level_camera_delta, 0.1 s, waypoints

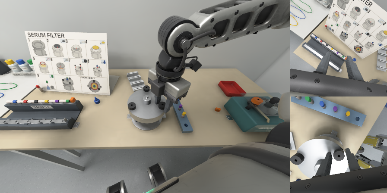R 60 264 215, 0 100 0, 60 0 -80, 36. L -378 68 221, -23 82 52, 91 -1 42, 40. Base. Head -22 46. Camera 383, 0 72 70, 100 0 0

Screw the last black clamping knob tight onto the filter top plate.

R500500500500489500500 L500501500499500500500 B500500500 E501500
